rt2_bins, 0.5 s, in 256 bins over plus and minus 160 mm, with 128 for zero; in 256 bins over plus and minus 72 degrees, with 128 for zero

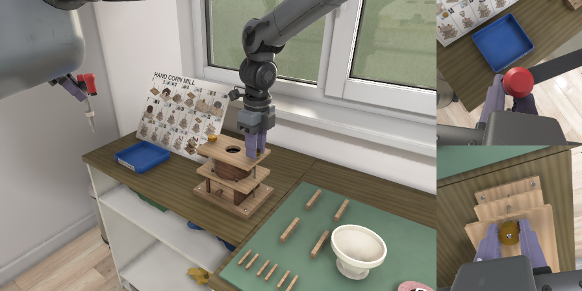R 401 -327 954, 0 0 -100, -91 42 0, 26. L 453 239 1044, 24 -52 -82, -91 -42 0, 15. Base. Camera -299 -462 1366, 83 28 -49, 30 -95 -3

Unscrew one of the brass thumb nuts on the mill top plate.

0 128 128 128 128 128 223 254 128 128 128 128 128 128 255 128 128 128
